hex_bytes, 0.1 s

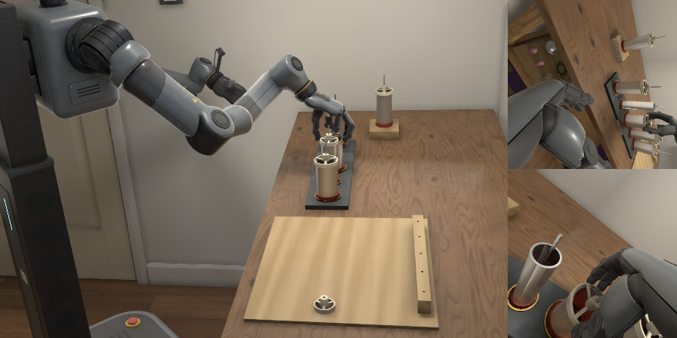R 161 705 1764, 3 100 1, 98 -2 -21, 59, tips 17 7 124, 27 82 125, 6 83 125, -14 43 57. L -87 684 2090, 28 -3 -96, -71 -68 -18, 96, tips 17 13 122, 29 -106 123, 6 -107 125, -18 -107 121. Base. Camera 821, -3 41 91, 100 8 0

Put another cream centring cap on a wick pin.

8018017B98008008005D27FF7F37FF80180C80080080C801800800800800800800800800800000800800800800800800800800800800800800800800800
